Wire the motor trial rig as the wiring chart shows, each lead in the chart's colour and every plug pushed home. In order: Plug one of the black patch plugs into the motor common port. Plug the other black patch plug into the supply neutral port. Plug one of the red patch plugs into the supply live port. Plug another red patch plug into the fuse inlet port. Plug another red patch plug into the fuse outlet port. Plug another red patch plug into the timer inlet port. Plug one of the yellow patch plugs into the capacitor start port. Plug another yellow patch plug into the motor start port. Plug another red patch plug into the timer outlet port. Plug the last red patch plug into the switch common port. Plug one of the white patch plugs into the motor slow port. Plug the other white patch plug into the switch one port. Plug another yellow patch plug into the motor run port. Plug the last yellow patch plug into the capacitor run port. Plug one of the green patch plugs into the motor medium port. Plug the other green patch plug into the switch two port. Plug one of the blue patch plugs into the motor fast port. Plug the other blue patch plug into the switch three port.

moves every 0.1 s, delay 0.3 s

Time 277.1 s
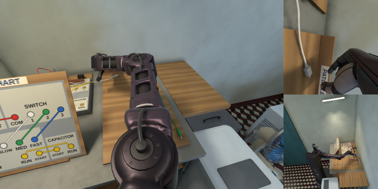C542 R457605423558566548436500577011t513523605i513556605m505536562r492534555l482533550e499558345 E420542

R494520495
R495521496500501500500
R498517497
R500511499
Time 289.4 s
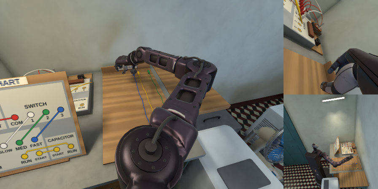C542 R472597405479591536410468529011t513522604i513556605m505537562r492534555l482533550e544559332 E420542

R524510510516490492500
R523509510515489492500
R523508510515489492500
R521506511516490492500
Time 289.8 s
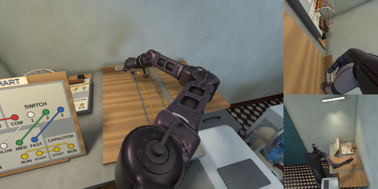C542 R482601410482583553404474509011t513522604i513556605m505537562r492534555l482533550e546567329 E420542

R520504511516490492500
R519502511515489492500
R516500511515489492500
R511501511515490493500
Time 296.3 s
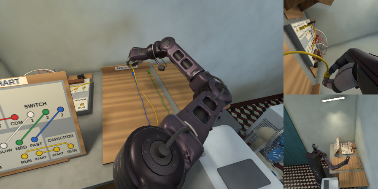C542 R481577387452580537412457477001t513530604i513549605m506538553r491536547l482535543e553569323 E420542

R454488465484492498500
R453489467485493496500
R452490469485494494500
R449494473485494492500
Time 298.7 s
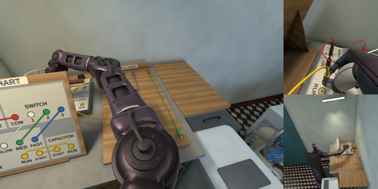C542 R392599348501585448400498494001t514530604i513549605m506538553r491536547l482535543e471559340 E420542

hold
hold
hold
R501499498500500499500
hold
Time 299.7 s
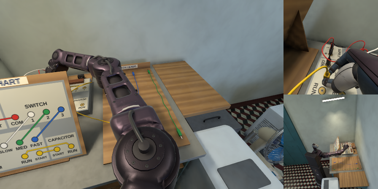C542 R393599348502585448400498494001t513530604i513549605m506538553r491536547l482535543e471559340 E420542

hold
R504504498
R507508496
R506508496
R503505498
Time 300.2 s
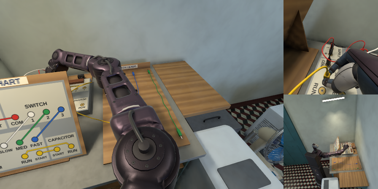C542 R393599348502585448400498494001t513530604i513549605m506538553r491536547l482535543e472559340 E420542

R501504499
R500504499
R500504499
R500504499
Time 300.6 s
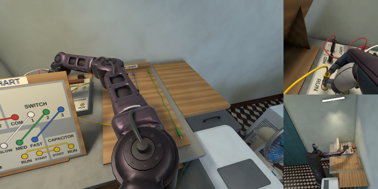C542 R394602347502585448400498494001t513530604i513549605m506538553r491536547l482535543e474560341 E420542

R501504499
R501503499
R501502499
Rt500513496i503486494
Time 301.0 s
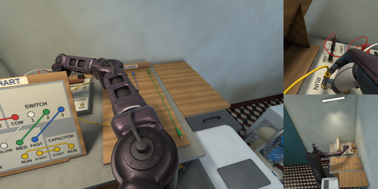C542 R394604347502585448400498494001t513530604i513549605m506538553r491536547l482535543e473561340 E420542

hold
hold
hold
hold
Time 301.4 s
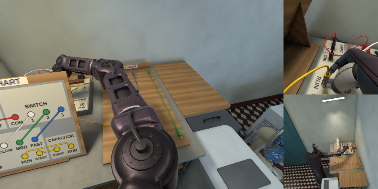C542 R394604347502585447400498494001t513530604i514549605m506538553r491536547l482535543e473561340 E420542

R500502499t501522491i502480491
R500504499t503527487i504475487
R500507499t503527487
R500508499t503527487i504474486
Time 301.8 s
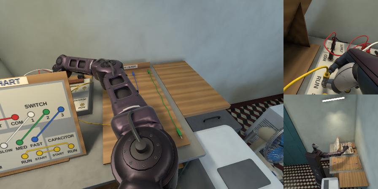C542 R394604347502585448400498494002t513529604i515548605m506538553r491536547l482535543e473561340 E420542

R500509499
R500511499
R500512499
R500511499
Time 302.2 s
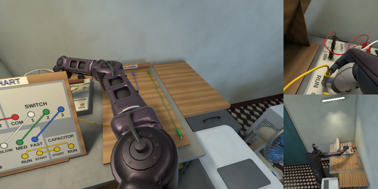C542 R394606348501585447400498494000t514530604i514548605m506538553r491536547l482535543e473562340 E420542

hold
hold
R500504498500500499500t501521491i503480490
R501500498t500507498i501493498
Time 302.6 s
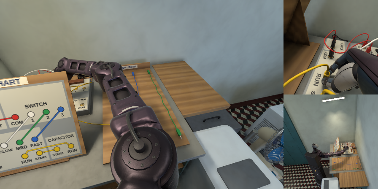C542 R394608348501585447400497495000t515531604i514549605m506538553r491536547l482535543e472563340 E420542

R501499498t500499500i500501500
R501499499500500500500t500497500i500503500
R500493504t501495500i500504500
R500484510t499493500i499506500m500499504r500500503l500499503
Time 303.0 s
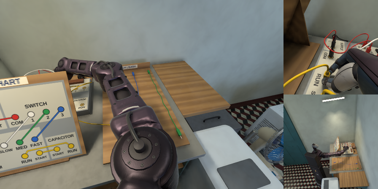C542 R394607348501585447400498495001t514530604i514550605m506538553r491536547l482535543e473562340 E420542

R501472513t499495500m500498506r500499503l500499502
R503464512t498497500i499502500m500499507r500498506l501498505
R510458510m500500506r500500504l500499503
R517458508501500501500r500500503l500500503
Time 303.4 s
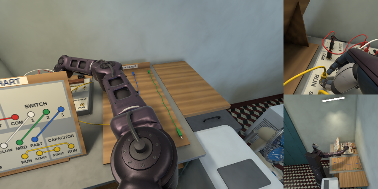C542 R394603350501585447400498495009t514524604i514555605m506537554r491536548l482535544e471560340 E420542

R524464504506500504500r500500502l500500501
R527472499512501507500r500500502l501500501e552488514
R530473492516500509500m500500501
R533471488517499509500r500500501l500500501
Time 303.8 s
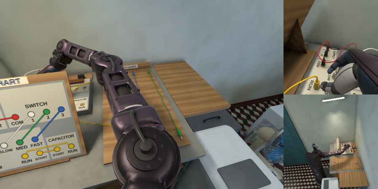C542 R399587355500585448400497495011t513522604i513556605m506537561r491535553l481534548e478554342 E420542

R537470487517497507500l500500501
R541472487517495504500r500499501
R547479489516492501500
R552487491514490499500e539507496
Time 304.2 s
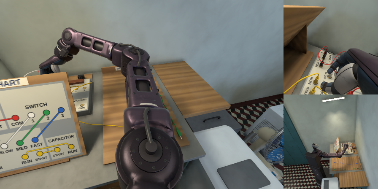C542 R411577353489594468401486493011t513522604i513556605m506537562r491534555l482533549e501552346 E420542

R554496494511487496500e535509494
R553503496508485493500e530506493
R547509497505485491500
R540512497503485491500
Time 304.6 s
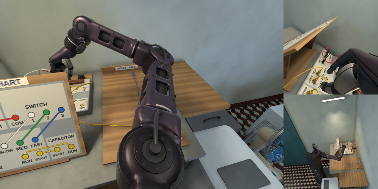C542 R430569350489599489403487479011t513522604i513556605m506537562r491534555l482533550e517554344 E420542

R537514498501485491500e523471490
R536515498500484490500e520464489
R536517497499483490500e514463489
R533518496497483490500e507465490
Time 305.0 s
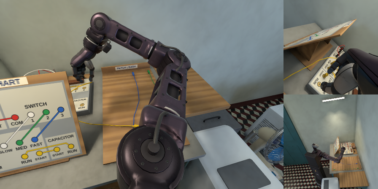C542 R449573349501600495409499460011t513522604i513556605m506537562r491534555l482533550e528549340 E420542

R530518495496484490500e499466492
R528518495496484490500e492466493
R526518494496483490500e486467494
R524518493495483490500e480469496
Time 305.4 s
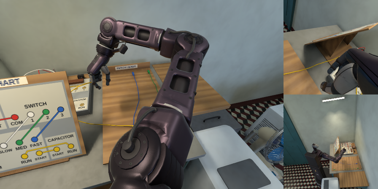C542 R464580348516599495421510439011t513522604i513556605m506537562r491534555l482533550e532534336 E420542

R521518491494483491500e475472497
R520517490494484491500e472477498
R518516489493484491500e470482499
R516515489493484492500e468486501
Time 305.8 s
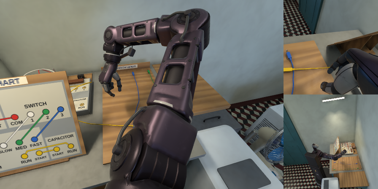C542 R475587346530595494439515422011t513522604i513556605m506537562r491534555l482533550e525522334 E420542

R515515488493484492500e467489501
R514514487493484492500e467494502
R512513486492484492500e469498502
R510512485492484493500e470501503
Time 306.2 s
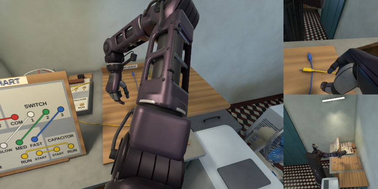C542 R483594342543590493460512409011t513522604i513556605m506537562r491534555l482533550e512515334 E420542

R509512482493485494500e476503503
R509512479494488495500e484505503
R508513478496492496500e492506503
R505514479e497506503
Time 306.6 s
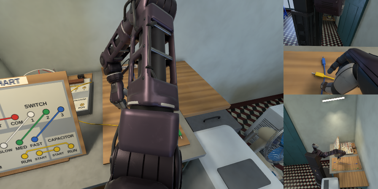C542 R488599336553584495483505402011t513522604i513556605m506537562r491534555l482533550e501514334 E420542

R503512483e499505503
R501506490
hold
hold
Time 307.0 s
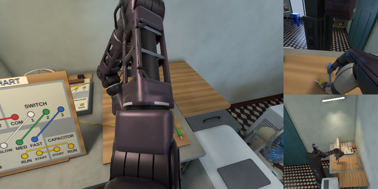C542 R491604328558582496493501400011t513522604i513556605m506537562r491534555l482533550e498516335 E420542

hold
hold
hold
R499501500
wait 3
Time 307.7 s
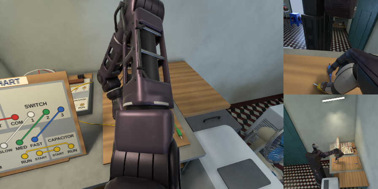C542 R491605327557582496492501400011t513522604i513556605m506537562r491534555l482533550e498517336 E420542

R500506499
R500514500
R500519501499500501500
R500520501
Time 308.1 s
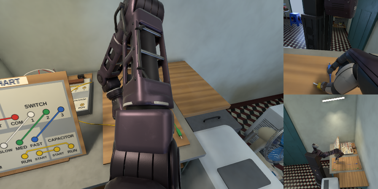C542 R491606327557582496492501400011t513522604i513556605m506537562r491534555l482533550e498517336 E420542

R501516500e498513506
R502511499
R501506499
hold
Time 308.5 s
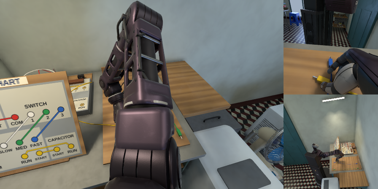C542 R492614328557582495492499400011t513522604i513556605m506537562r491534555l482533550e498524339 E420542

R500501499
hold
Rt500504500i500496500
hold
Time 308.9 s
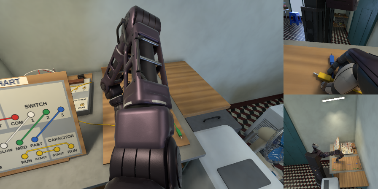C542 R492616328557582495492500400011t513522604i513556605m506537562r491534555l482533550e498525340 E420542

Rt500504500i500496500
Rt500503500i500496500
Rt499503500i500496500
Rt499503500i500495500
Rt500502500i500498500
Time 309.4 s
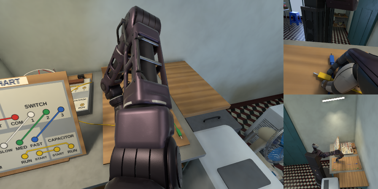C542 R492616328557582495492500400006t513526604i513552605m506537562r491534555l482533550e498525340 E420542

Rt501505499i501495498
Rt501510497i502490496m500500497r500500498l501500498
Rt502515495i503486494
Ri502487495r500500497
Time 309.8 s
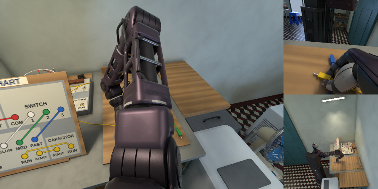C542 R492616328557582495492500400003t513527605i513550606m506537562r491534555l482533550e498525340 E420542

Ri502486495m500500497l500500498
Rr500500498
Rm500500497r500500498l500500498
Rm500500497r500500498
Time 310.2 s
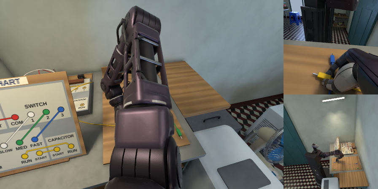C542 R492616328557582495492500400001t513529604i514548605m506537559r491534553l482533548e498525340 E420542

R500498499
R500493499t502515495m500500498r500500498l501501498
R499487499501500501500m500500498r500501498
R494479501506501504500
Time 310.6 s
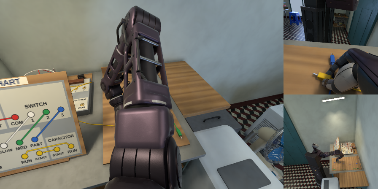C542 R492616328557582495492500400001t513528604i514548605m506537556r492533551l482533546e498525340 E420542

R489472503511501507500e505465482
R486469504514502510500m500501499r500501498l499501499e511463478
R485471504514502512500e523471480
R483476506514502513500e532483486
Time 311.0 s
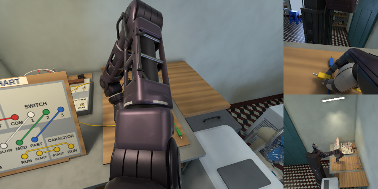C542 R490610328554584499491504400001t513529604i514548605m506537554r492534549l482534544e499516335 E420542

R482480507513502514500e535492490
R481484508513502515500r500501500e534499494
R480487508512502515500e531504496
R478489509511502516500e524504496
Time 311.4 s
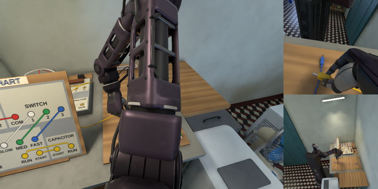C542 R483599332539591516486522404002t513529604i514548605m506538553r492535547l481535543e510507329 E420542

R478491510510502517500e518501495
R478491510510503517500
R478492509509503517500
R478493509508503518500
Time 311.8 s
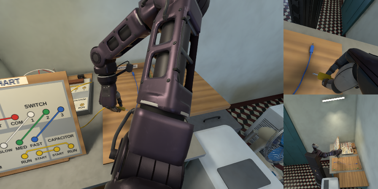C542 R474594336519594530477534409002t513529604i514548605m506538553r492536547l481535543e521508327 E420542

R479494510507504519500
R479495509507504518500
R479497508506505518500
R479500507505505518500e508507501
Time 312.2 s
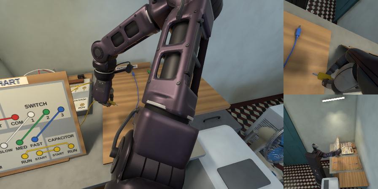C542 R465591340497591541464537414002t513529604i514548605m506538553r492536547l481535543e527509325 E420542

R478502508505506519500
R478504507505506519500
R478505506504506519500
R478508506503507518500
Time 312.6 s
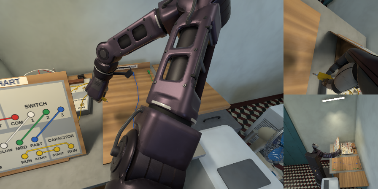C542 R456590345478584549449533420002t513529604i514548605m506538553r492536547l481535543e530512326 E420542

R477509506502508518500
R476510505502509518500
R475511505502509517500
R473512506502509517500t503514495e474511516
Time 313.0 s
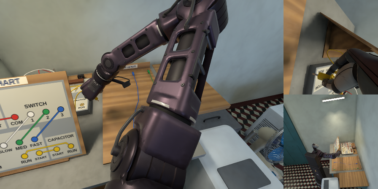C542 R446592348462574556434521428002t513529604i514548605m506538553r492536547l481535543e529516329 E420542

R472513506502509517500e476520519
R474512507501508514500e480524518
R477510505501507510500e483522514
R486506502
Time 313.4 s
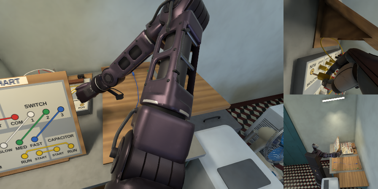C542 R436596351453562563423505437002t513529604i514548605m506538553r492536547l481535543e519520335 E420542

hold
R499500499500500501500
hold
hold
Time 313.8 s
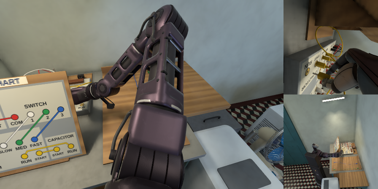C542 R429599353451556567418496443002t514529604i514548605m506538553r492536547l481535543e514525338 E420542

hold
R500503499
R501507500
R501508500
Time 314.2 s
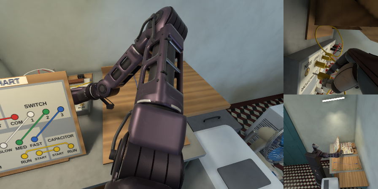C542 R428600353451556567418496443002t514529604i514548605m506538553r492536547l481535543e514526339 E420542

R500506499
R499504499
R499504499
R500504499
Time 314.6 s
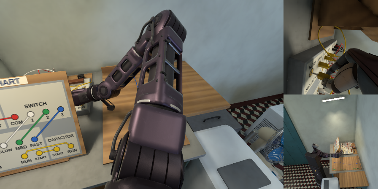C542 R429602353451556567418496443002t514529604i514548605m506538553r492536547l481535543e514528340 E420542

R500504499
hold
hold
hold
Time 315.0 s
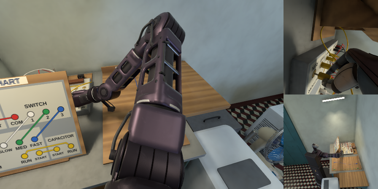C542 R429604354451555567418496443002t513529604i514548605m506538553r492536547l481535543e514529340 E420542

hold
R499503499t504521491i504479490l501500500
R499505500t505527487i505474486
R499508500
R500508500t505528486i506473485
R501509500t505527487
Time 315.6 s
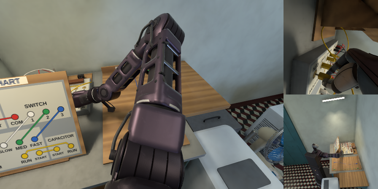C542 R429605354451555567418496443001t513530604i513548605m506538553r492536547l482535543e513530341 E420542

R501511500
R500512500
R500511501
R501510501
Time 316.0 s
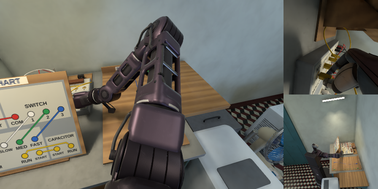C542 R429607354450555567418495443000t512530604i513548605m506538553r492536547l482535543e513532342 E420542

hold
Rt506526487i506471484
hold
hold
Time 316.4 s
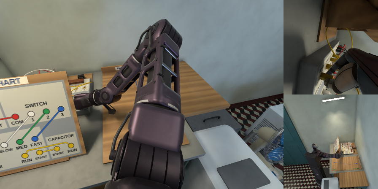C542 R429608354450554567418495443000t509531603i513549606m506538553r492536547l482535543e513533342 E420542

R500503500500500499500t504513495i503484494
R500499499t501500500i500499500
R499499499t501497500i500502500
R500499498500500500500t500496500i499504499
R505496492t501493500i499506499m500500502r500500501l500499501
R511491486t502493501i499506499m500499505r500499504l500498504
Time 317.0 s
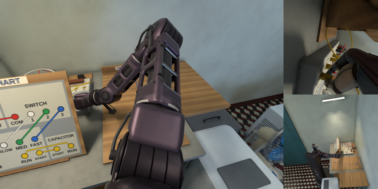C542 R429607354450555567418495443002t509530603i513551606m506538553r492536547l482535543e513532341 E420542

R520487484t503496501i500503500m500499504r500499503l500499503
R527486486501499500500m499499506r500499505l500499505
R532487490502493499500m499501503r500499504
R533489492504486499500t501500500i500499500m499501503r500499504l501499502
